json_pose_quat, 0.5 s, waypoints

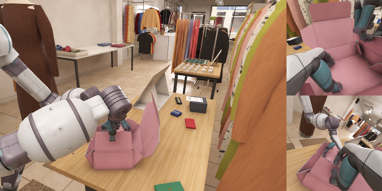R 770 -112 132, -1 7 -100, -8 99 7, 0, tips 25 38 133, 29 61 135, 9 55 80. L 755 18 26, 10 -41 -91, -99 -10 -7, 76, tips 24 -12 154, 30 -109 155, 6 -109 154. Base. Camera 885 -743 581, 0 92 -38, 100 1 4
{"right": {"position": [0.770, -0.112, 0.132], "rotation": [0.002, 0.038, -0.999, -0.034], "gripper": 0.000, "thumb": [0.025, 0.038, 0.133], "index": [0.029, 0.061, 0.135], "middle": [0.009, 0.055, 0.080]}, "left": {"position": [0.755, 0.018, 0.026], "rotation": [0.118, 0.718, -0.662, 0.179], "gripper": 0.076, "thumb": [0.024, -0.012, 0.154], "index": [0.030, -0.109, 0.155], "middle": [0.006, -0.109, 0.154]}, "base": [0.000, 0.000, 0.000]}

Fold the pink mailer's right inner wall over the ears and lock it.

{"right": {"position": [0.772, -0.106, 0.115], "rotation": [0.001, 0.040, -0.999, -0.017], "thumb": [0.025, 0.043, 0.130], "index": [0.031, 0.051, 0.127], "middle": [0.009, 0.056, 0.079]}, "left": {"position": [0.754, 0.018, 0.016], "rotation": [0.118, 0.719, -0.661, 0.178], "gripper": 0.081, "thumb": [0.022, -0.008, 0.154], "middle": [0.006, -0.109, 0.155]}}
